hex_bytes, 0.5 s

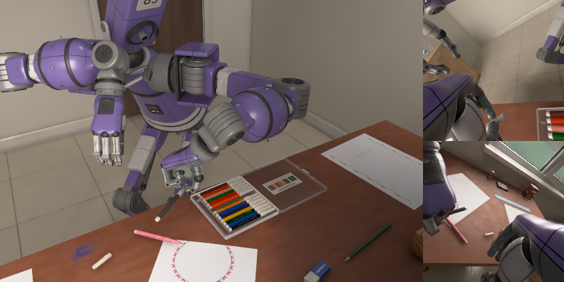R -225 468 687, -3 100 0, -1 0 -100, 25, tips 15 27 125, 21 67 126, 4 67 125, -12 68 122. L -80 545 646, -6 99 -13, 91 0 -41, 0, tips 17 -35 107, 19 -55 108, 7 -45 63, -10 -43 56. Camera 617, -1 53 85, 100 2 0

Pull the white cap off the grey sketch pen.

A52A1C8BE7F37A55CFBB08008008008008008008008008008008008007E786981F8EF7CADECFFF800800800800800800800800800800800800
